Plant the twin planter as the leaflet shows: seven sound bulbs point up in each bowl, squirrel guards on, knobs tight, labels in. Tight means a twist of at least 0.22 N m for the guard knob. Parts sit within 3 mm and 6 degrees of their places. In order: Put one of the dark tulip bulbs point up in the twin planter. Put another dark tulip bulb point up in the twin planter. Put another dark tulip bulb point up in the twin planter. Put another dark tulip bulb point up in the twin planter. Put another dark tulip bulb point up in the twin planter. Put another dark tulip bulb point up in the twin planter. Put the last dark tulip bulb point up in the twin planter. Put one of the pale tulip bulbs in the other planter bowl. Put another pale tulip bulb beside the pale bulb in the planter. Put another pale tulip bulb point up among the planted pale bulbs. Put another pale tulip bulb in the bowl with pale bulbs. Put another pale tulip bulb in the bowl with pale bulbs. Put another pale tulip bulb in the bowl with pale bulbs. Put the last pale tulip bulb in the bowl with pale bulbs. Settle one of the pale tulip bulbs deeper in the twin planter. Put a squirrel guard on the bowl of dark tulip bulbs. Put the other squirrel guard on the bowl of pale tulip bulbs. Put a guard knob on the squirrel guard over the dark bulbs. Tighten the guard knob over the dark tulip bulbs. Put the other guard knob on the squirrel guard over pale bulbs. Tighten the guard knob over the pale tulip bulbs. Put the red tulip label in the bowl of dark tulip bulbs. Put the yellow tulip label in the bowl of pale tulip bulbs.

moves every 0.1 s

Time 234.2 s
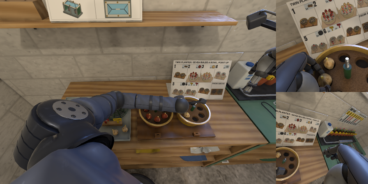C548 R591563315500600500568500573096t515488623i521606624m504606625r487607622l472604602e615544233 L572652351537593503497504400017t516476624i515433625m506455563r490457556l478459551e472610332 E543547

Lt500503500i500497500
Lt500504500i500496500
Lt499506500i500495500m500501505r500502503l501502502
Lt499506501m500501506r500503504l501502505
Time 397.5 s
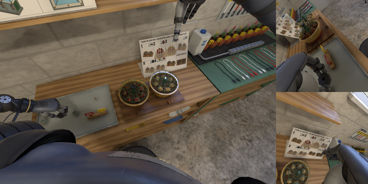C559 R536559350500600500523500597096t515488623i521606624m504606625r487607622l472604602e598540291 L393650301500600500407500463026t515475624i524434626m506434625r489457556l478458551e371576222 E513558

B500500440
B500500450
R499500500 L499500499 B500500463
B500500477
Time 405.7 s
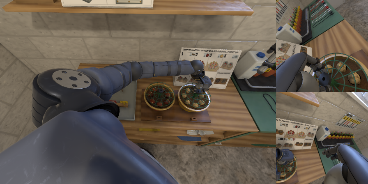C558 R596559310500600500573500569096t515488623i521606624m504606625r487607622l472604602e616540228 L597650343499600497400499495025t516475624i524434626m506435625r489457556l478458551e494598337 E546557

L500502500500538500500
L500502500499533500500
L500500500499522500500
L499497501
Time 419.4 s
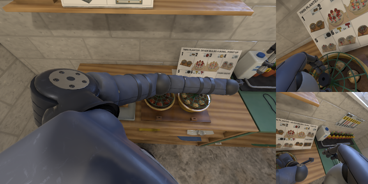C558 R596559310500600500573500569096t515488623i521606624m504606625r487607622l472604602e616540228 L596651343500600500527500404044t515483624i524424625m507424625r490460566l478461559e522595316 E546557

hold
hold
hold
L499499500t500496500i500505500m500505500
Lt500495500
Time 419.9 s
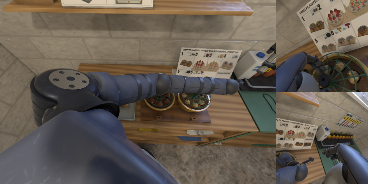C558 R596559310500600500573500569096t515488623i521606624m504606625r487607622l472604602e616540227 L596651343500600500527500404043t515482624i524425626m507425625r490460566l478461559e522595316 E546557

Li500505500m500505500
Lt500496500i500505500m500505500
Lt500496500i500505500m500505500
Lt500499500i500505500m500505500
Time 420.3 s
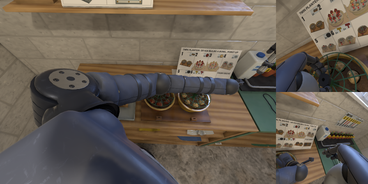C558 R596559311500600500573500569096t515488623i521606624m504606625r487607622l472604602e615540228 L596651343500600500527500404031t515478624i524432626m507432625r490460566l478461559e522595316 E546557

Lt500501500i500506500m500505500
Li500506500m500501500
Lt501488498i499505499m499505498r500500499l501500499
Lt502475494i498509497m499509496r500500497l501500497
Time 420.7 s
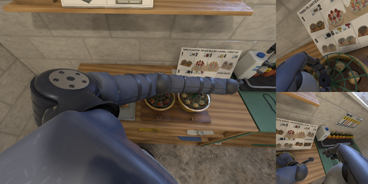C558 R596559310500600500573500569096t515488623i521606624m504606625r487607622l472604602e616540227 L596651343500600500527500404028t515478624i524436626m506435625r490460565l478461559e522595316 E546557

Lt502474493i498509496m499510496
Lt502478493m500509496r500500497l501500497
Lt502476493i499512496m500512496r500500497l501499498
Ll501499498
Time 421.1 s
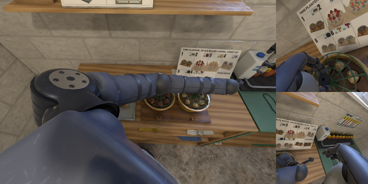C558 R596559311500600500573500569096t515488623i521606624m504606625r487607622l472604602e615540228 L596651343500600500527500404026t515475624i524435625m506435625r490460561l479461555e522595316 E546557

L499500500500501500500i498513496m500512495r500500497l500500498
L499500500499509500500t502475492l500500498
L499500500499518500500t502474492m499513495r500499497l500500498
L499500500500524500500t501473491l500499498
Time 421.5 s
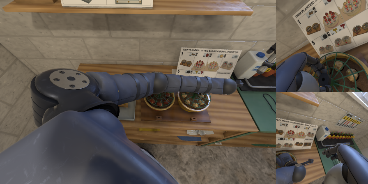C558 R596559311500600500573500569096t515488623i521606624m504606625r487607622l472604602e615540228 L596651343500600499514499401025t516476624i524436625m506436625r490460558l479460553e518597319 E546557

L499500500500528500500i498513496r500499498
L499500500500531500500t500470490i498515495m500514494r500499499l500499499e473502524
L499500500500533499500t500469489i498516495m500515494r500499499l500499499
L499500500500534499500r500499499
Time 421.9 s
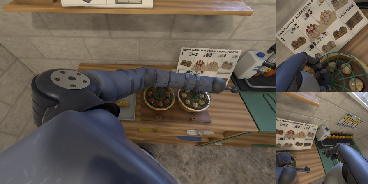C558 R596559311500600500573500569096t515488623i521606624m504606625r487607622l472604602e615540228 L596651343500600500470500405025t517475624i524436625m506436625r490458557l478459551e507598328 E546557

L499500500499535500500r499499499
L499500500499535500500
L499500500500534500500e479492518
L499500500500533500500
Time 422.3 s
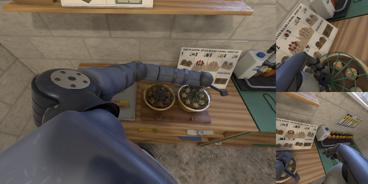C558 R596559310500600500573500569096t515488623i521606624m504606625r487607622l472604602e615540227 L596651343500600500427500431024t517475624i525436625m506435625r489457556l478458551e497596336 E546557

L499500500499530500500
L499500500499527499500
L499500500500523499500
L499500500500513500500
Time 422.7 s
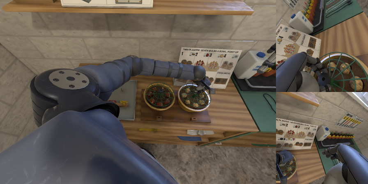C558 R596559310500600500573500569096t515488623i521606624m504606625r487607622l472604602e615540227 L596651343500600500406500466024t517474624i525435626m506435626r489457556l478458551e493593340 E546557

Lt499470489m500516493r500499500
L499500501499501500500
hold
hold
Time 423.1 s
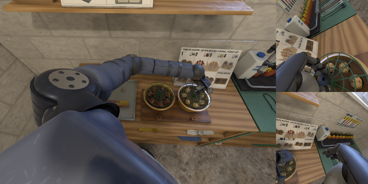C558 R596559311500600500573500569096t515488623i521606624m504606625r487607622l472604602e615540228 L596651343500600500405500470024t516475624i525436625m507435626r490457556l478458551e493593340 E546557

L499500500500509500500
L499500500500519500500
L499500500500526500500
L499500500500530500500
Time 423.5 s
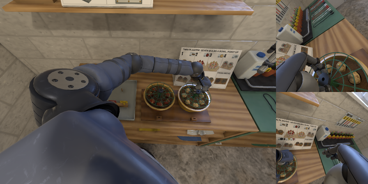C558 R596559310500600500573500569096t515488623i521606624m504606625r487607622l472604602e615540227 L596651342500600500400500493024t515475624i525436625m507435626r490457556l478458551e493591341 E546557

L499500500500533501500
L499500500500534500500
L499500500499534500500
L499500501499533500500
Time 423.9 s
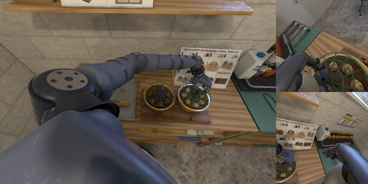C558 R596559311500600500573500569096t515488623i521606624m504606625r487607622l472604602e615540228 L596651342500600500409500541024t515474624i525436625m507435626r490457556l478458551e499589339 E546557

L499500501500529500500
L499500501500524500500
L499500501500514500500
hold
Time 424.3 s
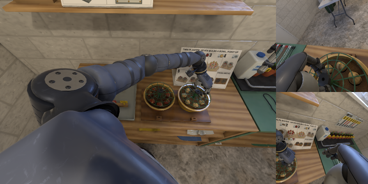C558 R596559311500600500573500569096t515488623i521606624m504606625r487607622l472604602e615540228 L596651342500600499428501569024t515474624i525436625m507435626r490457556l478458551e509587334 E546557

hold
Lt501477493i497512496m499513495
L499499501500497500500t500492498i499504499m500505498
L499500501500487500500t500501500i500499500m500499500
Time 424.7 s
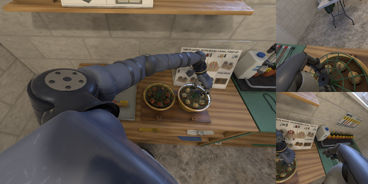C558 R596559311500600500573500569096t515488623i521606624m504606625r487607622l472604602e615540228 L596651342501600499427501569025t515475624i524435626m507434626r490457556l478458551e509587334 E546557

L500500501500475501500t500502500i500498500m500498500e473504514
L499500502500467501500t500503500i500497500m500497500
L499501501500463500500t500504500i500497500m500497500
L499501500500463500500t500507500i500490499m500490499r500502503l500501504
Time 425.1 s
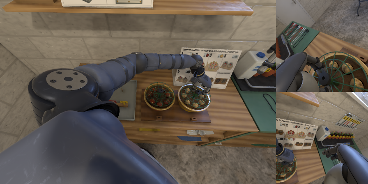C558 R596559310500600500573500569096t515488623i521606624m504606625r487607622l472604602e616540228 L596651343499600500405500531033t515478624i525431626m507430626r490457556l478458551e498589340 E546557

L500500499500464500500i499490499m499492499r500501503l500501503
L501499499500464500500t500503500i499494500m499495500r500502506l501502506e491505501
L501499499500463500500i499499500m499500500r500500504l501501503
L501499500500462500500i500501500r500500504l500500503
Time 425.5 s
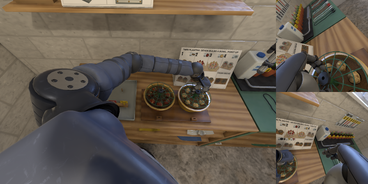C558 R596559311500600500573500569096t515488623i521606624m504606625r487607622l472604602e615540228 L596651343499600499402499478046t515484624i524422625m506423626r490459562l478461556e493591341 E546557

L500500500500458500500i500501500r500500502l500500502
L500500500500453500500r500500502
L500500499501451500500l501500501
L500500499501452501500r500500501l501500501e531507476
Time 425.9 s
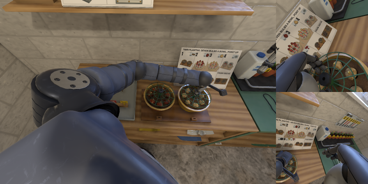C558 R596559310500600500573500569096t515488623i521606624m504606625r487607622l472604602e616540227 L596651343501600499436500423045t515484624i524423625m506423625r490459564l478461558e499597334 E546557

L500500499500455501500t500499500r500501501
L500500500500458501500
L499501500500462502500r500501501
L499500499500466502500
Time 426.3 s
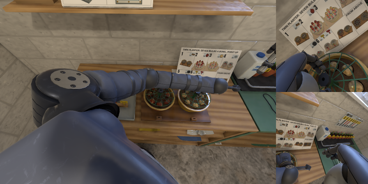C558 R596559311500600500573500569096t515488623i521606624m504606625r487607622l472604602e615540228 L596652343501600499493499400045t515483624i524423625m506424625r490460565l479461559e513598324 E546557

L499500499500477501500
hold
hold
hold
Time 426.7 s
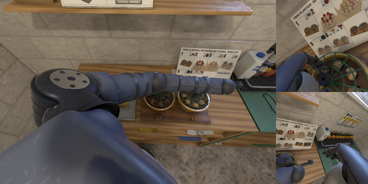C558 R596559311500600500573500569096t515488623i521606624m504606625r487607622l472604602e615540228 L596651343500600499513499401045t515483624i524423625m506424625r490460566l479461559e518597319 E546557

L500500500500500500500
Lt500499500i500502500m500502500
Lt500495500i500505500m500505500
Li500505500m500505500
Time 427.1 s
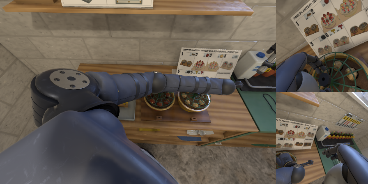C558 R596559311500600500573500569096t515488623i521606624m504606625r487607622l472604602e615540228 L596651343500600500514500401041t515481624i524426625m506426625r490460566l479461559e518597319 E546557

Lt500496500i500505500m500505500
Lt500496500i500505500m500505500
Lt500496500i500505500m500505500
Lt500496500i500505500m500505500
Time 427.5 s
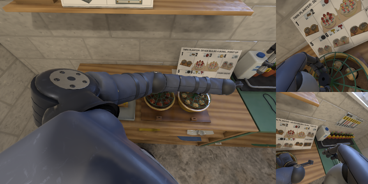C558 R596559310500600500573500569096t515488623i521606624m504606625r487607622l472604602e616540227 L596651343500600499513499401030t515477624i524432625m506432625r490460566l479461559e518597319 E546557

Lt500501500i500505500m500505500
Lt501492499i499504499m500503499
Lt502480494i498508497m500508496r500500497l500500498
Lt503469489i498513495m500513494
Lt503469489i498514495m500514494r500500497l501500497
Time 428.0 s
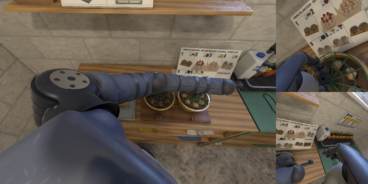C558 R596559310500600500573500569096t515488623i521606624m504606625r487607622l472604602e615540228 L596652343500600499513499401025t515474624i524434625m506434625r490460563l479461557e518597319 E546557

Lt503470489i498516495m499515494r500500497
Ll501499498
Lr500500497l500500498
L500500500500506500500l500500498
L501500500500515500500r500499497l500500498e488501513
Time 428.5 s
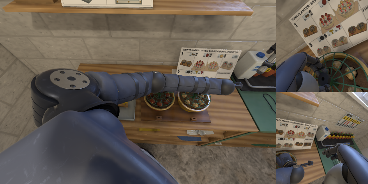C558 R596559311500600500573500569096t515488623i521606624m504606625r487607622l472604602e615540228 L596652343500600500507500400024t515474624i524435625m505434625r490460559l479460554e517597320 E546557

L501500500500523500500
L500500500500528500500r500499498l500499498
L500500500500531500500
L501500500500532500500
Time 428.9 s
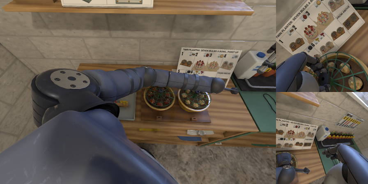C558 R596559310500600500573500569096t515488623i521606624m504606625r487607622l472604602e616540227 L596651342499600500466500406024t516474624i524435625m505435625r490459557l478459552e508598327 E546557

L501500500500533500500t501470489r500499499l500499499e476495521
L500500500500533500500
L500500501499532499500
L501500501499531499500r499499499
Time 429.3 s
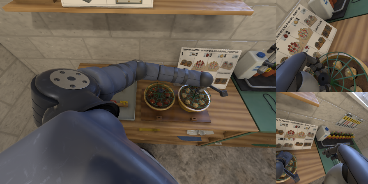C558 R596559311500600500573500569096t515488623i521606624m504606625r487607622l472604602e616540228 L596651343500600500426500433024t518474624i524435625m505435625r490458556l478458551e499596335 E546557

L501500500500528500500
L501500500500524500500
L501500500500516499500t496470489m501513494r500499500
L501500500500507499500
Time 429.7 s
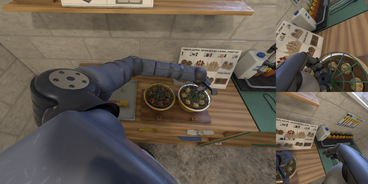C558 R596559310500600500573500569096t515488623i521606624m504606625r487607622l472604602e616540227 L596651343500600500410500457023t520474624i524435625m505436625r490457556l478458551e494594339 E546557

hold
Lt493470489i498514496
L501500500500501500500
L501500500500511500500
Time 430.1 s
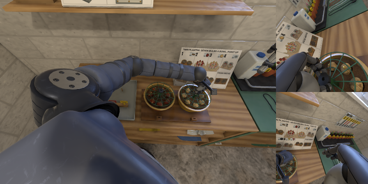C558 R596559311500600500573500569096t515488623i521606624m504606625r487607622l472604602e616540228 L596651343500600500409500459023t519474624i523435625m505436625r490457556l478458551e494594339 E546557

L501500500500524500500e498488508
L500500500500531500500t492470489m500512495
L500500500500533500500
L501500500500524500500
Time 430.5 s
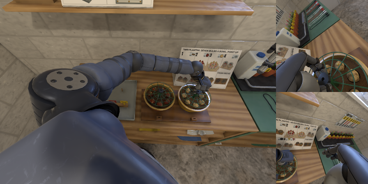C558 R596559311500600500573500569096t515488623i521606624m504606625r487607622l472604602e616540228 L596651342500600500400500500023t521474624i523435625m505436625r490457556l478458551e494589342 E546557

L501500500500511500500
Lt488470488
hold
L500500501499502500500t487470488
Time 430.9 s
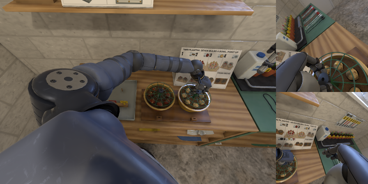C558 R596559311500600500573500569096t515488623i521606624m504606625r487607622l472604602e616540228 L597651342500600500400500504023t521474624i523435625m505437625r490457556l478458551e495589342 E546557

L500500501499508500500
L500500500500516500500t485470488i499514495m501512495
L500500500500521500500
L501500500500522500500
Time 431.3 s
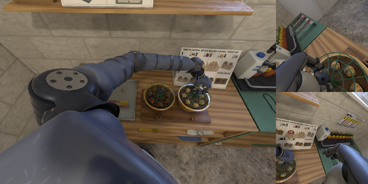C558 R596559311500600500573500569096t515488623i521606624m504606625r487607622l472604602e616540228 L596651342500600500403500525023t521474624i524435625m505436625r490457556l478458551e496589341 E546557

L500500500500517500500
hold
Li498512496
L501500502
hold
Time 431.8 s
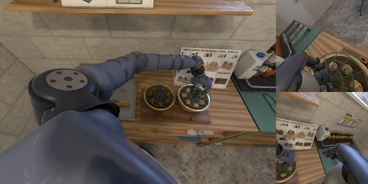C558 R596559311500600500573500569096t515488623i521606624m504606625r487607622l472604602e616540228 L597651342500600500406500535023t521473624i525436625m505436625r490457556l478458551e499589340 E546557

L500500501500500500500
hold
L501501501
hold
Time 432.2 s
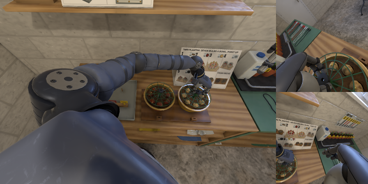C558 R596559311500600500573500569096t515488623i521606624m504606625r487607622l472604602e616540228 L596651342500600500406500533023t521473624i525436625m505435625r490457556l478458551e498589340 E546557

hold
Lt494485496i499505498m501507497
Lt501500500i500501500m500501500
Lt500501500i500499500m500499500
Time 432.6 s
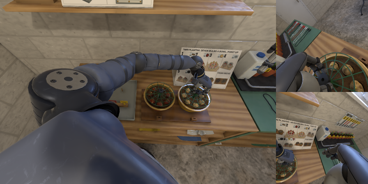C558 R596559311500600500573500569096t515488623i521606624m504606625r487607622l472604602e616540228 L597651342500600500406500534025t523475624i525435625m505435625r490457556l478458551e498589340 E546557

Lt498502500i500497500m500497500
Lt497503500i500496500m500496500
Lt496507500i500492500m500491500r500501502l500501501
Lt493508499i499491500m501491500r500500504l500501503
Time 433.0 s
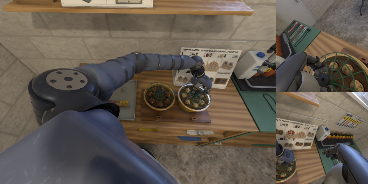C558 R596559311500600500573500569096t515488623i521606624m504606625r487607622l472604602e616540228 L597651342500600500406500534037t520480624i525429625m505428625r490458557l478459552e498589340 E546557

Lt494506500r500501504
Lt496501500l501501505
Lr500503504
Lr500502504l500500503
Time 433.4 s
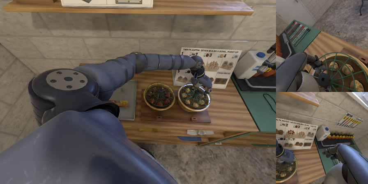C558 R596559311500600500573500569096t515488623i521606624m504606625r487607622l472604602e615540228 L596652342500600500406500535045t515483624i524424625m506423625r490460562l478460557e498589340 E546557

Lr500501505l500500502
Lr500500502
Lr500500502
Ll501500501
L499499500500493500500
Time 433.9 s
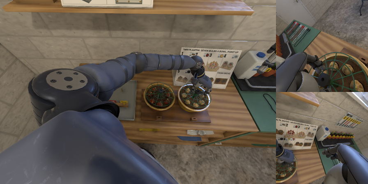C558 R596559310500600500573500569096t515488623i521606624m504606625r487607622l472604602e615540228 L596652342500600500406500535045t515483624i524424625m506423625r490460566l478460559e498589340 E546557

L499499501500478501500l501501501e488507502
L499500502500465501500e485519496
L500500501501459500500e488530486
L500499501501459499500e494531481
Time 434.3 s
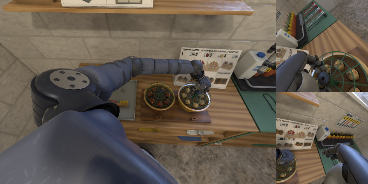C558 R596559310500600500573500569096t515488623i521606624m504606625r487607622l472604602e616540227 L596652343499600500400499491045t515483624i524424625m506423625r490460566l479461560e493596338 E546557

L501499500501473499500
L501499500
hold
L500500501500500500500
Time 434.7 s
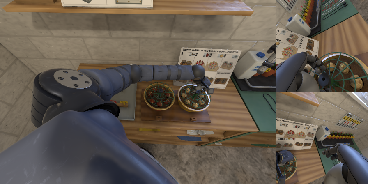C558 R596559311500600500573500569096t515488623i521606624m504606625r487607622l472604602e615540228 L596651343500600500405500468045t515483624i524424625m506423625r490460566l479461560e493601335 E546557

Lt500496500i500503500m501504500
Lt500495500i500504500m501505500
hold
L500500499t500496500i500504500m500505500
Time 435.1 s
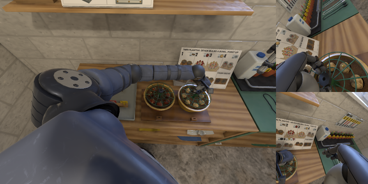C558 R596559310500600500573500569096t515488623i521606624m504606625r487607622l472604602e616540228 L596651343500600500405500468036t515479624i524428625m507428625r490460566l479461560e493601335 E546557

Lt500496500m500505500
Li500503500m500505500
Lt500501500i500503500m500505500
Li500503501m500505500
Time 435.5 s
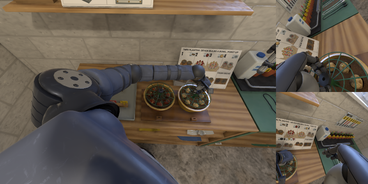C558 R596559310500600500573500569096t515488623i521606624m504606625r487607622l472604602e616540227 L596651343500600500405500468030t515477624i524432625m507434626r490460566l479461560e493601335 E546557

Li500503501m499500500
Li500505500m500499500
Li500507500
Lt501488498i499506498m500507498r500499499l500500499
L499500499500502500500t502478495i498511497m499512496r500500497l500500497
